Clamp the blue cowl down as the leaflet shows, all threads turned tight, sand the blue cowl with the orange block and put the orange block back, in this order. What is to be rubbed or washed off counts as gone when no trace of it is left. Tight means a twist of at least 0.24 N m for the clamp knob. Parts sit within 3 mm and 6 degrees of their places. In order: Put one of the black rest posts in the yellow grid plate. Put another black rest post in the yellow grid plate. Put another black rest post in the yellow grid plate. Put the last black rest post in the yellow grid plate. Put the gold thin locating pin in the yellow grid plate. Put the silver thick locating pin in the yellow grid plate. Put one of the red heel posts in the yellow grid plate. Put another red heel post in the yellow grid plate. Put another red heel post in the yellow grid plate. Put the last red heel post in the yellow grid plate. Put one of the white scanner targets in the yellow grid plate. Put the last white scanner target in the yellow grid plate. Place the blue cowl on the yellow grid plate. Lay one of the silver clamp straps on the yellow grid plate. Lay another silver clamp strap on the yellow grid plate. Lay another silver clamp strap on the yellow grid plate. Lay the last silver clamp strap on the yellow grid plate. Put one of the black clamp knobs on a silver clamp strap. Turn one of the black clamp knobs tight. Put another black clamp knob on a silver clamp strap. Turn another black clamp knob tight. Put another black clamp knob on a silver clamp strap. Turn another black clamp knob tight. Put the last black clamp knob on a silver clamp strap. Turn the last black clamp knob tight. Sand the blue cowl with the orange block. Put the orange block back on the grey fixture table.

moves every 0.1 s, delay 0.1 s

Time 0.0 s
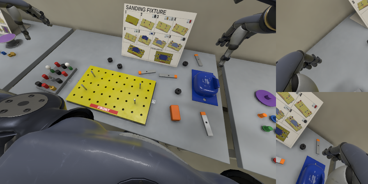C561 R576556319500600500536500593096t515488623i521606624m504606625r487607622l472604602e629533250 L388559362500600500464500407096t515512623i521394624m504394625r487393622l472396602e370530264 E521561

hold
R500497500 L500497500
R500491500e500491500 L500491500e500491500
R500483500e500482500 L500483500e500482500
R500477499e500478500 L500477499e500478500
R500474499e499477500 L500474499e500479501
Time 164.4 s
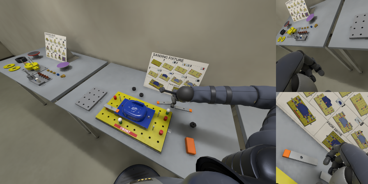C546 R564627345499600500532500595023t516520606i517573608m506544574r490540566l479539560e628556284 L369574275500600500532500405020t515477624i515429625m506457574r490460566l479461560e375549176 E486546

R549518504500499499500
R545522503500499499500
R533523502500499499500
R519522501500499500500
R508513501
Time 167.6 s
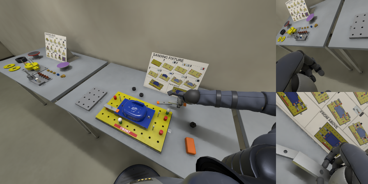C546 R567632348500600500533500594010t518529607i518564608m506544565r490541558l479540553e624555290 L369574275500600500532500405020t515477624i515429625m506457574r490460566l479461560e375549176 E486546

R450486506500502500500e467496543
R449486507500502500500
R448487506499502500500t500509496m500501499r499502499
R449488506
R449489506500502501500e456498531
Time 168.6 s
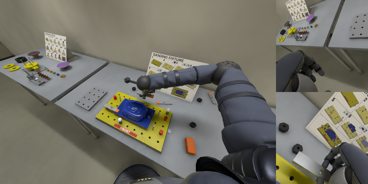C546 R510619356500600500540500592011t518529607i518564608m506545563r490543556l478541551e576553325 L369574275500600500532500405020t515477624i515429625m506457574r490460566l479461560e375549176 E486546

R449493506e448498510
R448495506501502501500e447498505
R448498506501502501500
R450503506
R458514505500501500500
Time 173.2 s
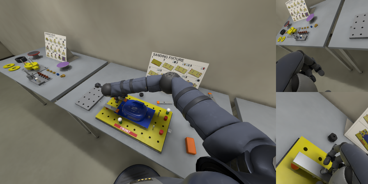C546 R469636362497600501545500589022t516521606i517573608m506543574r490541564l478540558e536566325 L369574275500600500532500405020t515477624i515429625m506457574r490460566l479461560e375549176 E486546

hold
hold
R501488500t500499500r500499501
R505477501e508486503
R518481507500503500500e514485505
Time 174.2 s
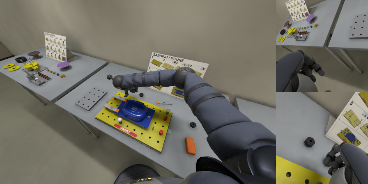C546 R492630371497600502560500580023t516520606i517573608m506543574r490540566l479540559e554562327 L369574275500600500532500405020t515477624i515429625m506457574r490460566l479461560e375549175 E486546

R548499519500512500500e531498499
R548500518500512500500e529499498
R549500516500511499500e528498497
R551501513500511499500e529498496
R552500508500511500500e532499494
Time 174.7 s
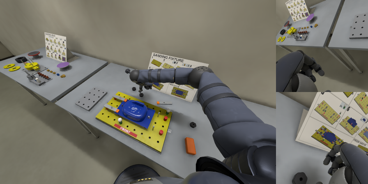C546 R520630380498600502576500565023t516520606i517573608m506543574r490540566l479540559e570560326 L369574275500600500532500405020t515477624i515429625m506457574r490460566l479461560e375549176 E486546

R551499503500510500500e534497492
R551500497500508500500
R551500493499506499500
R551499488499505499500
R550500484500504500500
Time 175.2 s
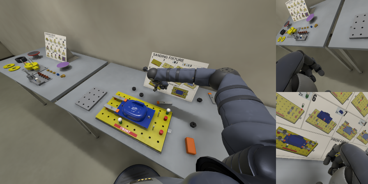C546 R551629377499600502585500552023t516520606i517573608m506543574r490540566l479540559e591559319 L369574275500600500532500405020t515477624i515429625m506457574r490460566l479461560e375549176 E486546

R549500482500505500500e539493478
R548500481500505500500
R548500481500505500500
R548500481499505499500
R548500482499505499500
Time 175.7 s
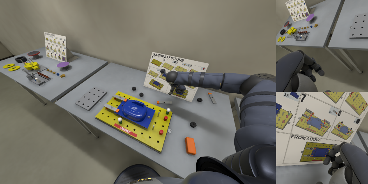C546 R575629367499600502589500545023t516520606i517573608m506543574r490540566l479540559e612557305 L369574275500600500532500405020t515477624i515429625m506457574r490460566l479461560e375549176 E486546

R549500482499505500500
R549500483500505500500e526494469
R549500486500504500500
R550500489500504500500
R552500491500504500500
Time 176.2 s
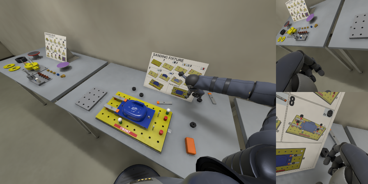C546 R603630359499600501593500537023t516520606i517573608m506543574r490540566l479540559e626555287 L369574275500600500532500405020t515477624i515429625m506457574r490460566l479461560e375549176 E486546

R552500495
R552500498
R552500501
R551501504
R551503505
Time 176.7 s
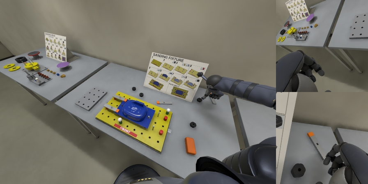C546 R634630358499600501593501535023t516520606i517573608m506543574r490540566l479540559e632555275 L369574275500600500532500405020t515477624i515429625m506457574r490460566l479461560e375549176 E486546

R551506506500502499500
R547513507500509499500
R541518508500516500500
R528519512500519499500e485505532
R514517517500519499500
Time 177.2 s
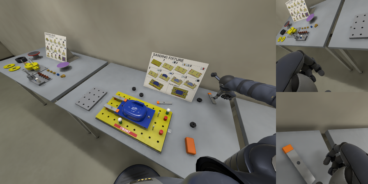C546 R655637362499600501599501516023t516520606i517573608m506543574r490540566l479540559e628557283 L369574275500600500532500405020t515477624i515429625m506457574r490460566l479461560e375549176 E486546

R502511520500519499500
R495507519499519499500
R492502517499515500500
R492500513500511500500
R496500506500506499500
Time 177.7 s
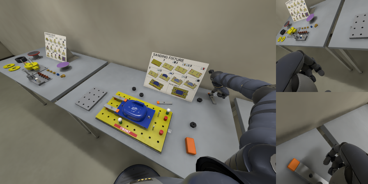C546 R654641372499600500599501484023t516520606i517573608m506543574r490540566l479540559e615562300 L369574275500600500532500405020t515477624i515429625m506457574r490460566l479461560e375549176 E486546

hold
R500500500
hold
R499502500
R499513500
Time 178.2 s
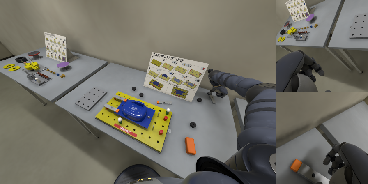C546 R654641372500600500599500484023t516520606i517573608m506543574r490540566l479540559e614563302 L369574275500600500532500405020t515477624i515429625m506457574r490460566l479461560e375549176 E486546

R499523500t500504500i500496500
R500523500t500502500i500498500
R500517501t501505499i501495499m500500498r500501498l500500498
R500508500t500499500i500499500m499500500r500501500l500499500
Rt500503499i500496499m500500499r500500499l500500499
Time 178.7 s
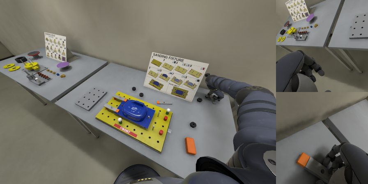C546 R653651372500600500599500484017t517524606i517569607m506543573r490541565l478539558e610569304 L369574275500600500532500405020t515477624i515429625m506457574r490460566l479461560e375549176 E486546

R500500499t500501501i500500501m500500501r500500501l500500501
Rt500501500i500498500
Rt501503499i501495498m500500498r500500498l501500499
Rt501508498i502491497m500500497r500500497l501500497
Rt501508498i502491497m500500497
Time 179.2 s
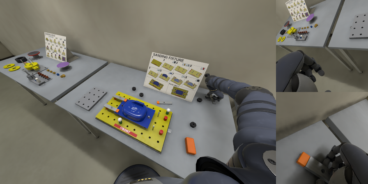C546 R653651372500600500599500484012t517527605i518564606m506543572r490540564l479539558e610569304 L369574275500600500532500405020t515477624i515429625m506457574r490460566l479461560e375549176 E486546

Rt500508498i501493498m500500497r500500497l501500497
Ri501492498m500500497r500500497
R500498500i501492497m500500497l501501498
R500487500t501508497i501491497m500500497r500500497l500500498
R501473500t501509497i501490496m500500497l500500498
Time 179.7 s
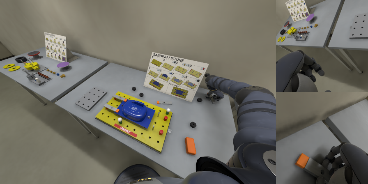C546 R653647372500600500599500484010t517529606i518564608m506543567r490540560l479540554e611567303 L369574275500600500532500405020t515477624i515429625m506457574r490460566l479461560e375549175 E486546

R500460500t501509496m500500497r500501497l500500498e513476491
R500452499
R500448499i502490495m500501498r500501498l500501499
R500448500
R500449500
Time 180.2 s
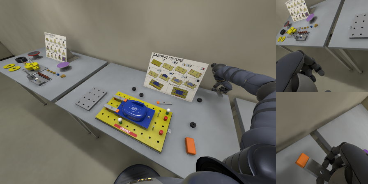C546 R653620372500600500599500484010t518529607i518564608m506544564r490541557l478541552e618556297 L369574275500600500532500405020t515477624i515429625m506457574r490460566l479461560e375549176 E486546

R500449500m500501499r500501499l500501499
R500448500
R499448500e501483497
R499449500e499482500
R499449500e497482503
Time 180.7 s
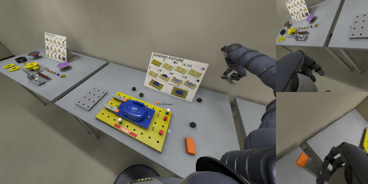C546 R653595372500600500599500484011t518529607i518564608m506545563r490542556l478542551e620547295 L369574275500600500532500405020t515477624i515429625m506457574r490460566l479461560e375549176 E486546

R500450500
R500452500
R499462500
R500474500
R500487500
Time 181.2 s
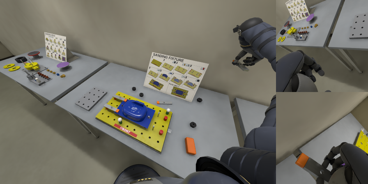C546 R654572372500600500599500484011t518529607i518564608m506545563r490542556l478542551e618539297 L369574275500600500532500405020t515477624i515429625m506457574r490460566l479461560e375549176 E486546

hold
hold
B500500499
B499500493
B497500480
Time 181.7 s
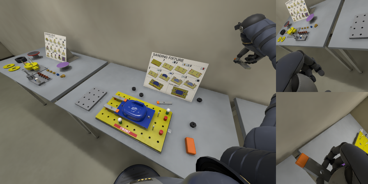C546 R653572372500600500599500484011t518529607i518564608m506545563r490542556l478542551e617539297 L369574275500600500532500405020t515477624i515429625m506457574r490460566l479461560e375549175 E486546

R501499498 B496500464
R503500497 L502499500 B494500451
B493500442
R502499499 B492500435
L500500500 B491501430
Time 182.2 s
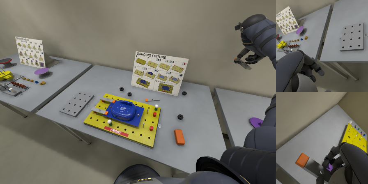C546 R654572371500600500599500484011t518529607i518564608m506545563r490542556l478542551e617539296 L369574276500600500532500405020t515477624i515429625m506457574r490460566l479461560e374549176 E486546

R499498499 B491501428
B491501430
B492501435
B493500443
B494500453
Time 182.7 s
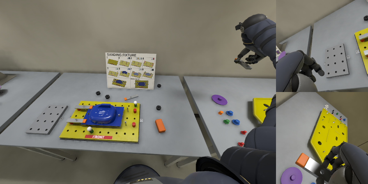C546 R654572371500600500599500484011t518529607i518564608m506545563r490542556l478542551e617539296 L369574276500600500532500405020t515477624i515429625m506457574r490460566l479461560e374549176 E486546

L498501499 B496500466
R498499501 B497500479
R497499502 L498501499
hold
L499500499
